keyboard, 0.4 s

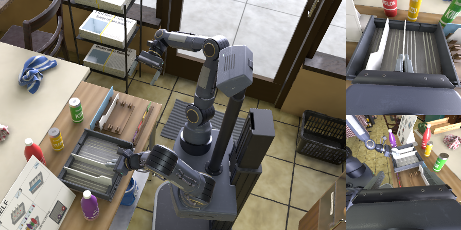R -46 1279 1210, -43 46 -78, -87 3 49, 110. L -171 1491 862, -76 60 24, 30 0 95, 3. Base. Camera 2383, 6 79 61, 100 -8 0

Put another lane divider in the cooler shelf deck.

L> z23
